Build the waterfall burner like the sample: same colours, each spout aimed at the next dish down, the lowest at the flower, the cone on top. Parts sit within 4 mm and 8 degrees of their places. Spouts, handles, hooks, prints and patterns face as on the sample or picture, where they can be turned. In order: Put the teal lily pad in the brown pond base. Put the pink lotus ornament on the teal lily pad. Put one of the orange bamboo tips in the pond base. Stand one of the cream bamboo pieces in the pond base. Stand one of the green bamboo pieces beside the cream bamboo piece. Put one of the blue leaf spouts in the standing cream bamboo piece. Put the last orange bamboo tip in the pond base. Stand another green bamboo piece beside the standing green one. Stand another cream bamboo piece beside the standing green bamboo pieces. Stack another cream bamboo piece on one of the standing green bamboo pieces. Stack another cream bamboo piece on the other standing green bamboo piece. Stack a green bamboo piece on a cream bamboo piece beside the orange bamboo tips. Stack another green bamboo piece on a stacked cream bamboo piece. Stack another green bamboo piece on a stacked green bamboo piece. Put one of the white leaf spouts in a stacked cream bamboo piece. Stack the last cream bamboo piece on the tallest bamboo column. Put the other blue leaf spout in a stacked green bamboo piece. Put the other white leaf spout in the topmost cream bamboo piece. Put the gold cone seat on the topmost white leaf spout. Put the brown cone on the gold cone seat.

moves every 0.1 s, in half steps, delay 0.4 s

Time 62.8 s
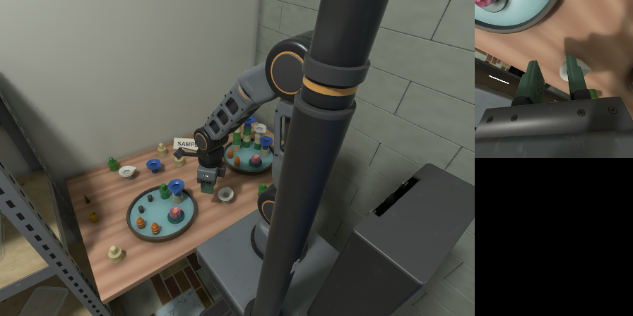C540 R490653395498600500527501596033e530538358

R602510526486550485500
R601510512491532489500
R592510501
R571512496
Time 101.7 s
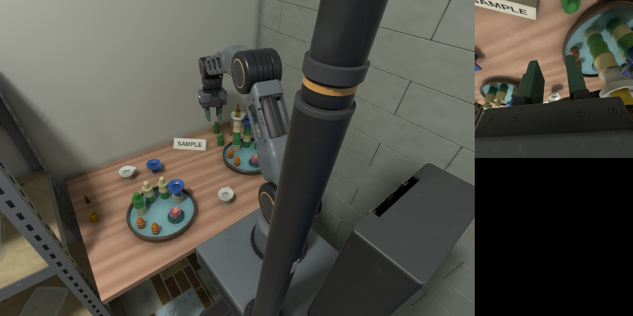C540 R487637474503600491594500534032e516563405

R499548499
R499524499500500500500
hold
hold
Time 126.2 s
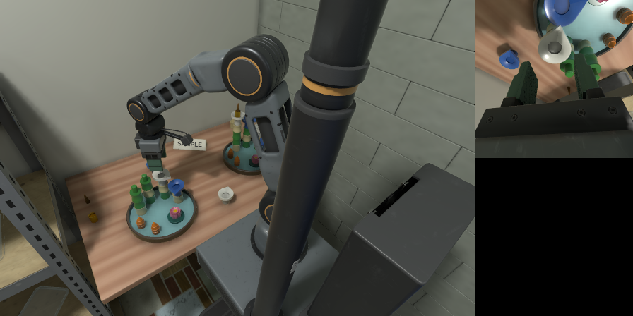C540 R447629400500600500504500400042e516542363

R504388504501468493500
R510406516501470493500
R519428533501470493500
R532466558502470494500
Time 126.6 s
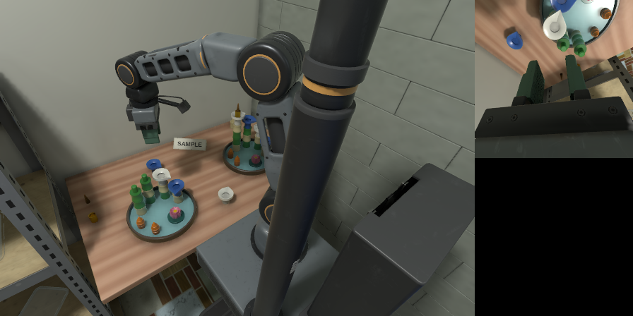C540 R448604400502600501519500402032e520540360

R542500580502466494500
R548522593504462493500
R554526599505460491500
R556526600507458493500
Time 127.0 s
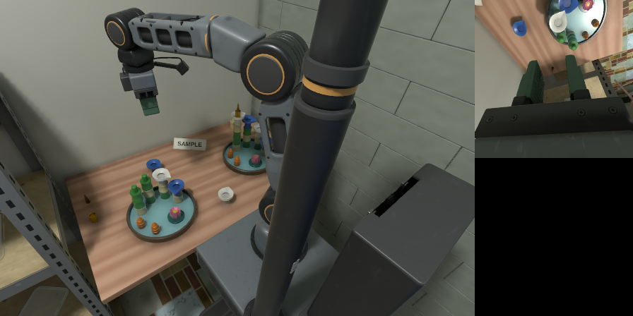C540 R450586405506600503541500409032e520540361

R556524603507454493500
R553526603507454493500
R553526603508454494500
R553526603508452494500
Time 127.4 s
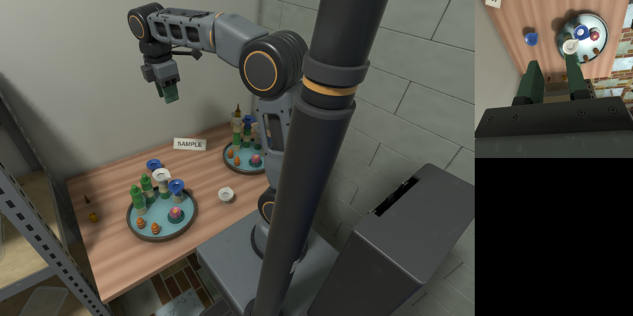C540 R461590424509599508564500423032e520541366

R555524601510452495500
R553526603508452497500
R552526602510452498500
R553526603510452498500
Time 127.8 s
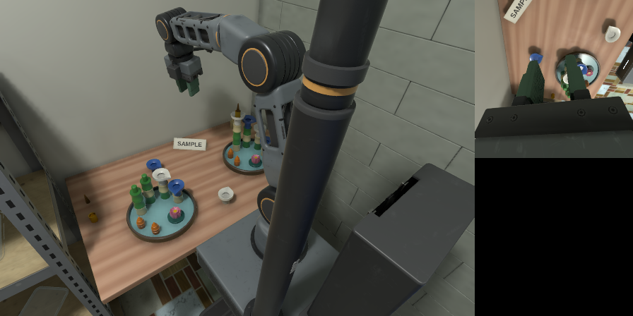C540 R472595445509598515586500448032e520543373

R552524602510452498500
R552524602510452498500
R550526603511452499500
R552526602510454501500
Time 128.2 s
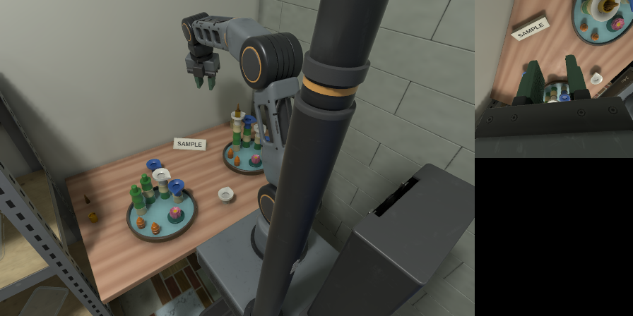C540 R482600467504597524598500481032e521546382

R552524602509456502500
R550524600509458502500
R547528595509458502500
R537544578507462504500
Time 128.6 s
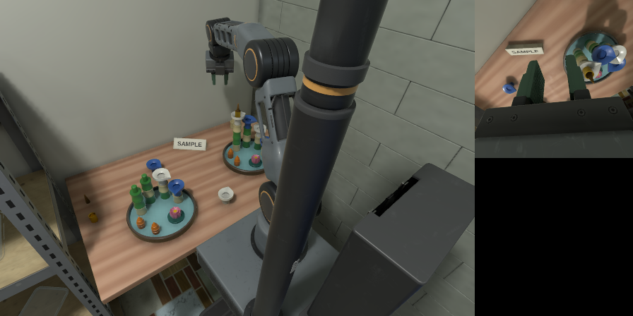C540 R493605488496595530599500515032e523553395

R526564558507466504500
R513588533507466504500
R504606517507466504500
R499614504504468504500
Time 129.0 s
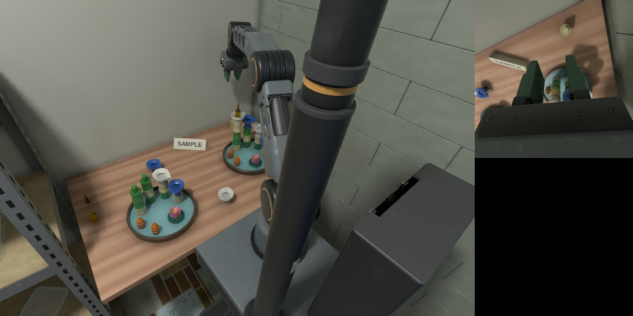C540 R503610508484594532590500544032e527566410

R497616500504470504500
R497608500504474504500
R499600499503478503500
R499578499501484501500
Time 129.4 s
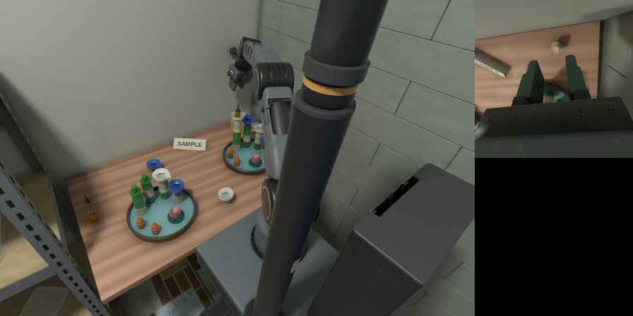C540 R506630514474591531576500564032e529573416

R499552499501490501500
R499526499
hold
hold
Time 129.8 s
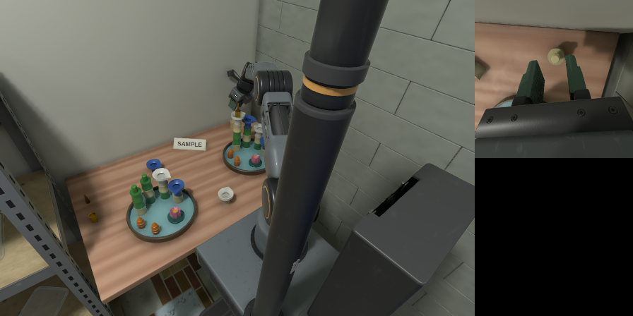C540 R505652514467590527564500577032e530581421

hold
hold
R500506500
R499514501
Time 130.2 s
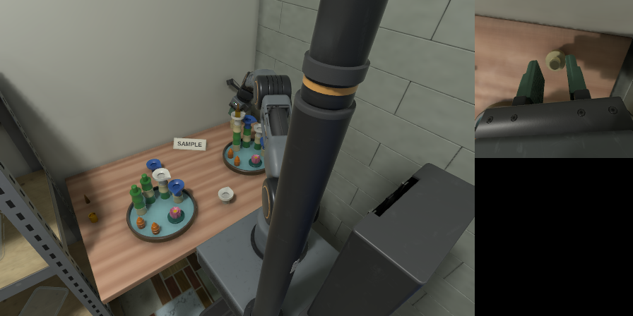C540 R505656514465590527562500579032e530582421

R499524501
R500526500
R500526500
R500522500500500500477
R500518500
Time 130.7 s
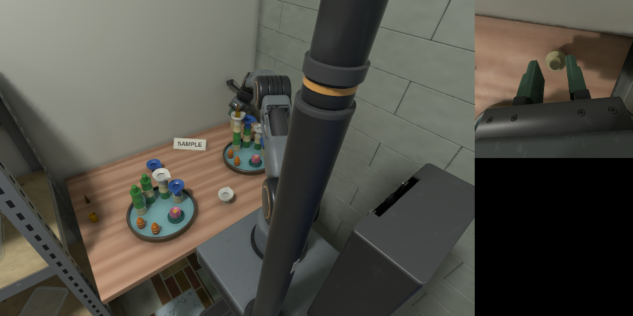C540 R505658514465590527562500579032e530584422

R500510500
R500504500
hold
hold
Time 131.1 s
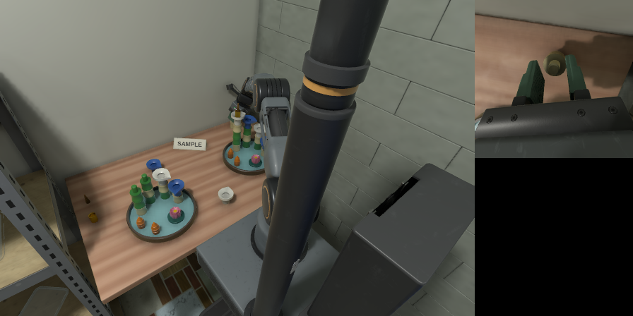C540 R505663514465590527562500579032e530586423

hold
hold
R500478500
R501452499
